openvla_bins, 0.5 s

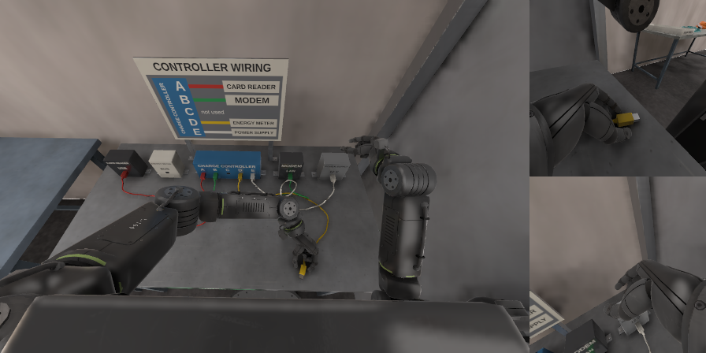R 244 -93 551, -60 -19 78, 70 -58 41, 18, tips 13 18 105, 12 61 105, 5 36 62, -9 34 55, -18 32 50. L 120 282 595, -18 95 26, -97 -21 8, 19, tips 13 -18 105, 13 -61 106, 5 -37 62, -8 -34 56, -18 -33 50. Base. Camera 664, 0 -57 -82

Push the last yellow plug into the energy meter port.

128 128 128 128 128 128 56 128 128 128 128 128 128 128 128 128 128 128 128 128 128 128 128 128 128 128 128 128 33 128 124 128 128 133 128 128 128 128 128 128 128 128 128 128 128 128 128
